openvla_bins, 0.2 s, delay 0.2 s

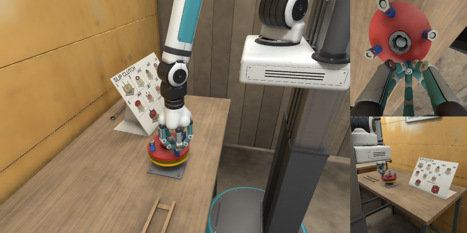R 4 93 746, 4 86 51, 73 32 -60, 15, tips 0 -16 146, 15 -5 147, 9 13 147, -9 12 148, -15 -5 147. Base. Camera 591, -4 -86 -51

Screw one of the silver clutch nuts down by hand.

128 128 128 131 197 169 0 128 128 128 128 129 127 128 128 128 128 128 128 128 128 128 128 128 128
